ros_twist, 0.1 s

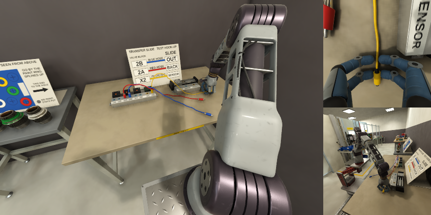R 833 -378 -3, 0 -1 -100, 100 -4 0, 8, tips 18 -13 130, 18 11 130, -18 14 130, -18 -15 130. Base. Head -17 46. Camera 284 166 532, 67 -21 -72, -30 -95 0

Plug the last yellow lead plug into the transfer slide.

twist: {linear: {x: 0.000, y: 0.000, z: 0.000}, angular: {x: 0.00, y: 0.00, z: 0.00}}
gripper: {position: 0.002}
thumb: {thumb_x: 0.000, thumb_y: 0.010, thumb_z: 0.000}
index: {index_x: 0.000, index_y: -0.012, index_z: 0.001}
middle: {middle_x: 0.000, middle_y: 0.000, middle_z: 0.000}
ring: {ring_x: 0.000, ring_y: 0.000, ring_z: 0.000}
cmd_vel: {linear: {x: 0.000, y: 0.000}, angular: {z: 0.00}}
head: {pan: 0.00, tilt: 0.00}
